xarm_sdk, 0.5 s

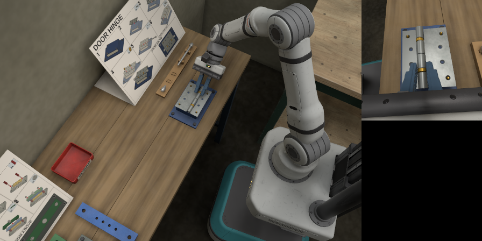R 459 -139 916, 10 67 -74, 99 -14 0, 16. Camera 314 563 2069, 13 -43 -89, -94 -34 2
arm.set_servo_cartesian([458.9, -139.3, 916.2, -179.8, -42.3, 81.6])
arm.set_gripper_position(121)

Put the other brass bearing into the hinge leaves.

arm.set_servo_cartesian([459.6, -140.0, 914.9, -179.9, -42.2, 81.6])
arm.set_gripper_position(167)
